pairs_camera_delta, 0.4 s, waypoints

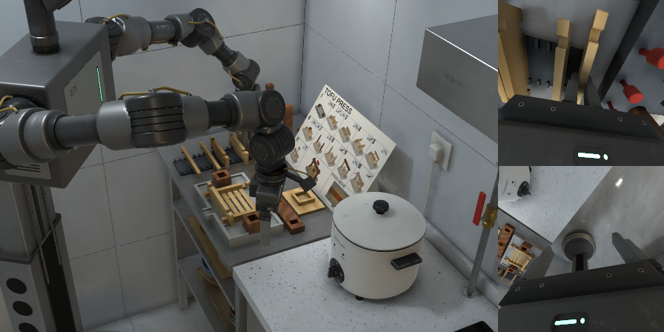R 47 127 1484, 0 83 56, -19 55 -81, 110. L -4 -78 2376, 0 82 57, 92 -22 33, 12. Base. Camera 1316, 0 -83 -56

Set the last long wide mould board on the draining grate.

R: position x=+0 y=+0 z=+0 | L: position x=+0 y=-7 z=-5 rotation rx=+0.0 ry=+0.4 rz=+0.2 grip=-12 | base forward=+0 left=+0 turn_left=+0.0
